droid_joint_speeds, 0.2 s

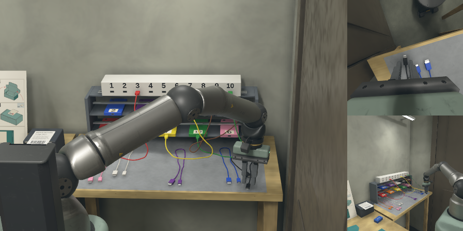R joints 54 70 22 53 -24 67 158, 510 -478 26, -9 6 -99, 21 98 4, 19. Torso joints 587. Camera -1126 -412 978, 91 9 -40, 9 -100 -3

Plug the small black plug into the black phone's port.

[0.03, 0.01, 0.00, 0.09, 0.02, -0.15, -0.01, 0.82, 0.001]
